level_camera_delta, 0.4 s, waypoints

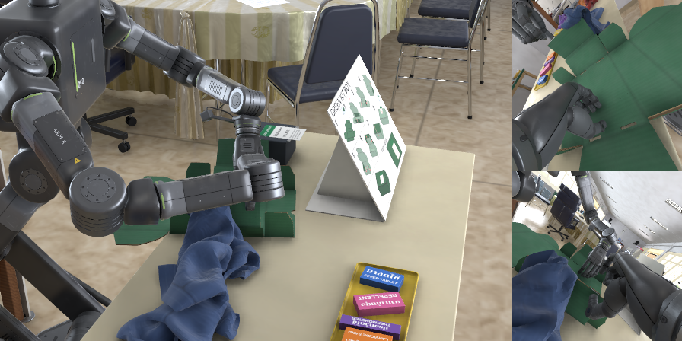R -20 739 1348, -5 88 48, -9 -48 87, 29, tips 16 16 107, 16 78 108, 6 43 74, -10 40 66, -22 39 60. L -35 851 1548, 0 100 0, -3 0 100, 26, tips 15 -27 124, 21 -68 125, 4 -67 125, -12 -68 122, -28 -69 110. Base. Camera 869, 0 46 89, 100 0 0

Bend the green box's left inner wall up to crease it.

R503490462479520499501t500499500i500500500m500500501r499500500l501500500 L499509501500500500499t500498500i500500501m500500501r500500500l500500500 B500500500
